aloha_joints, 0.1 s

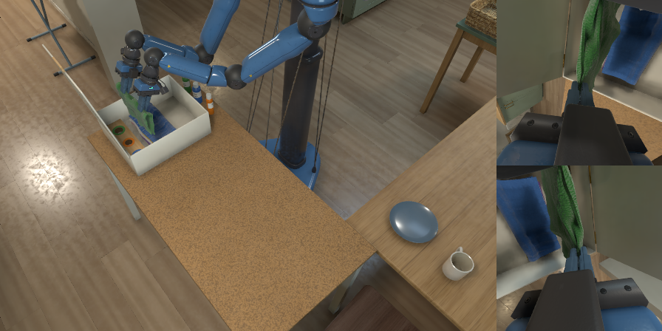R joints 13 23 106 6 -102 -100, 619 -315 277, 47 1 -88, 88 0 47, 7. L joints -41 43 70 -18 -92 -53, 619 -171 277, 47 0 -88, -88 0 -47, 7. Torso joints 737. Base. Camera 990 988 1408, -36 -47 -81, -77 64 -2
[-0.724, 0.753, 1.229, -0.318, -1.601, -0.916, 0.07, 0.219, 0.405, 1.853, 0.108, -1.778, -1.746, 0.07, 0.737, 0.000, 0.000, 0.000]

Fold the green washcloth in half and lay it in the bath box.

[-0.721, 0.748, 1.238, -0.318, -1.604, -0.923, 0.04, 0.215, 0.403, 1.857, 0.102, -1.779, -1.740, 0.05, 0.737, -0.003, -0.011, -0.009]
